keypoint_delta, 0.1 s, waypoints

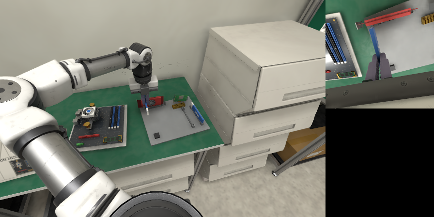R -77 473 492, 0 100 0, 98 0 22, 5. Base. Camera 596, 0 72 69, 100 0 0

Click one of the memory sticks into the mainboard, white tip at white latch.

R435500499505500501495500499
